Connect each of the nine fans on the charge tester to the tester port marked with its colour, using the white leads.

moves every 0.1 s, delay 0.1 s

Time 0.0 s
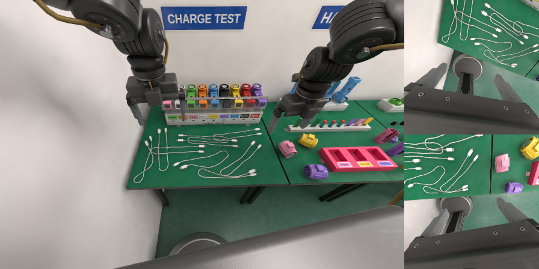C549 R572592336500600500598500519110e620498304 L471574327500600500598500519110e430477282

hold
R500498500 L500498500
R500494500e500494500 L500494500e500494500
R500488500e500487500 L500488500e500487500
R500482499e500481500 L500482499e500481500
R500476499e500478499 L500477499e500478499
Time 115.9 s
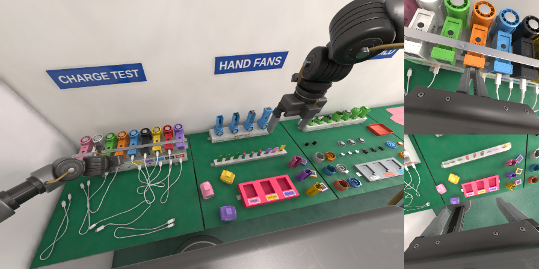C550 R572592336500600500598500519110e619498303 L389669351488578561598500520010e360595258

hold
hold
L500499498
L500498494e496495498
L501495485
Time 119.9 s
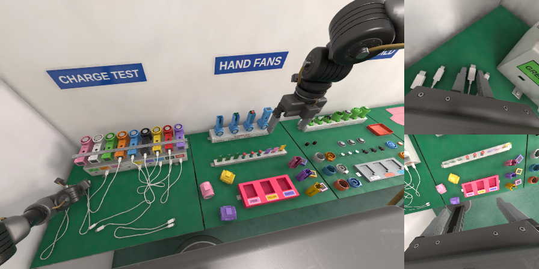C549 R572592336500600500598500519110e619498304 L327707329452573548571500571024e368610251

hold
hold
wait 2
L501495499
L502489498
L506481498500502500500
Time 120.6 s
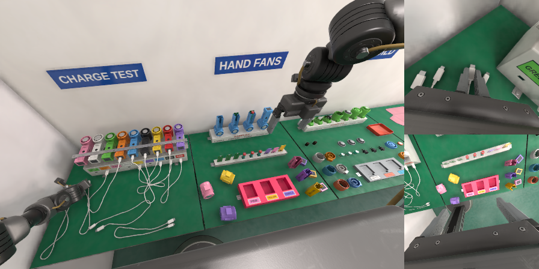C550 R572592336500600500598500519110e619498303 L327705329452573548571500571013e366608250

L514475498500505500500
L527472500500510500500e478478483
L539473503500514500500e481479486
L547479507501516500500e488485491
L552486510501518500500e494492497
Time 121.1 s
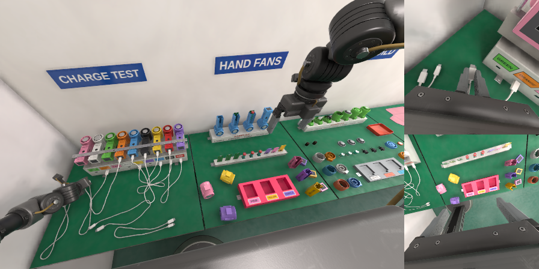C549 R572592336500600500598500519110e619498304 L337694329458573554579501561013e358600243

L554494513500518500500
L555499515500518500500
L552505518500518499500
L546510520500516499500
L534514521500513500500
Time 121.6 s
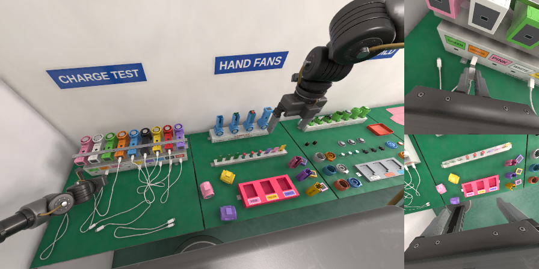C549 R572592336500600500598500519110e619498304 L365691336477573564594500533013e358600245

L523516520500509500500e516512520
L511514516e513508517
L504509511
L500504504
L500501501
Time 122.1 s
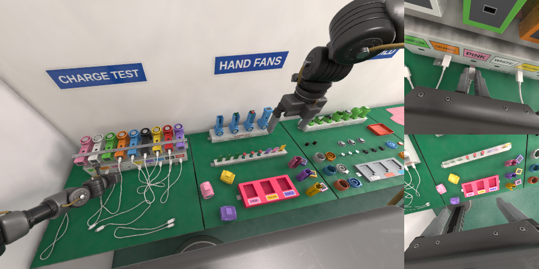C550 R572592336500600500598500519110e619498303 L375698345486573567598500520013e366606253

hold
hold
hold
L500500503
L499500505
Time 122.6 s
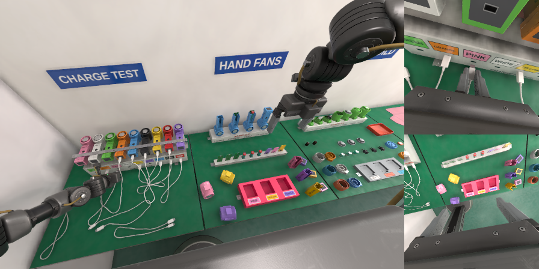C549 R572592336500600500598500519110e619498303 L375698346486573567598500520013e366606253

L499500506
L499500505
L499500506
L498500507
L498500511
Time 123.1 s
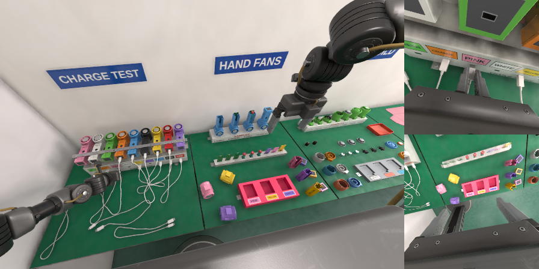C549 R572592336500600500598500519110e619498304 L375698349486573567598500520013e367606256

L497500514501500500500
L497500517
R499501503 L497500518
L497500519
L497500520
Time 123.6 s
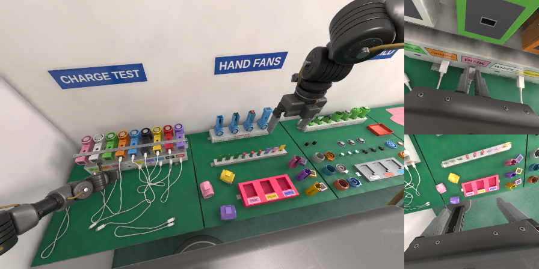C549 R572591337500600501598500519110e619498305 L374698351487574565598500520013e367607259

R499501505 L497500520
hold
hold
hold
hold
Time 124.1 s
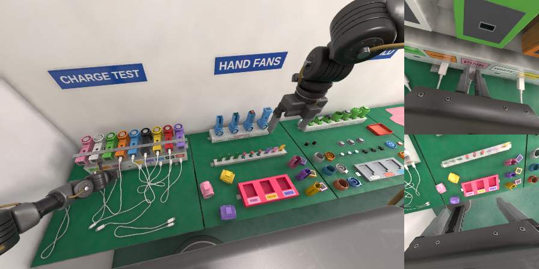C549 R572591337500600501598500519110e619498305 L374698352486574565598501520013e368607260

L499500511
L500500506
L500500502
R499501503 L501500500
L501500500
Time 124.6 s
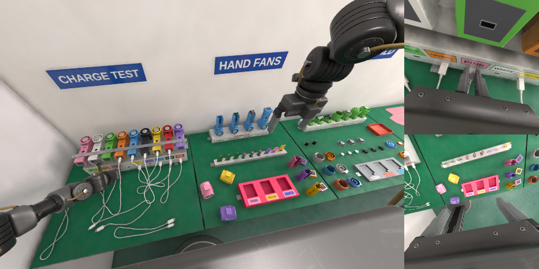C549 R572591336500600500598500519110e620498303 L374698349486573567598500520013e367607256

hold
R500500500 L501500499
hold
hold
L500500500 B500500500
hold
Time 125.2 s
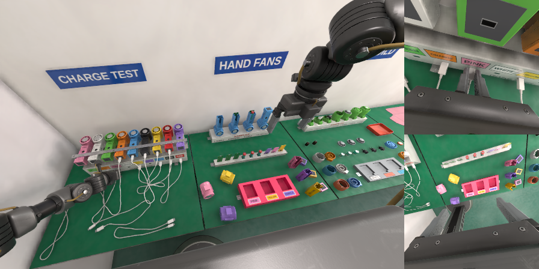C550 R572592336500600500598500519110e619498303 L374698349486573567598500520013e367607255

hold
hold
L500500500500500500511
hold
hold
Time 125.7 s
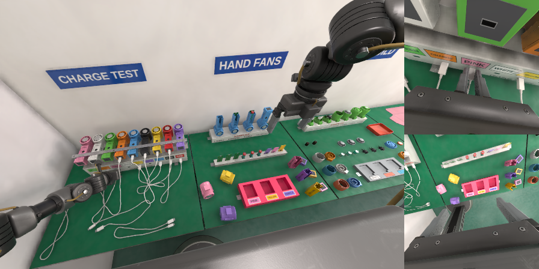C549 R572592336500600500598500519110e619498304 L374698350486573567598500520022e367607256

hold
L500499498
L501496495
L500492490500499500500
L498486484500496500500
L491483478499491500500
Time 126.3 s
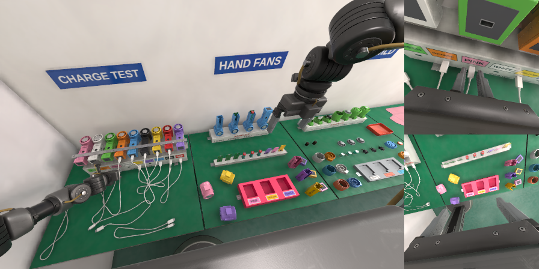C550 R572592336500600500598500519110e619498303 L374696347486573567598500521024e364605252

L483482474498485500500
L474485474498480499500
L468489477498477499500
L463495481498476499500e495495494
L461500483498475499500e499499499
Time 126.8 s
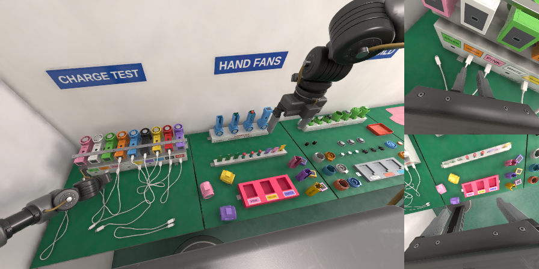C549 R572592337500600500598500519110e619498304 L365689335469575559588500547024e359601245

L460503487498474498500e503503503
L463508489498475498500e507508506
L465510491498478498500
L472513493498482498500
L481512496498486499500
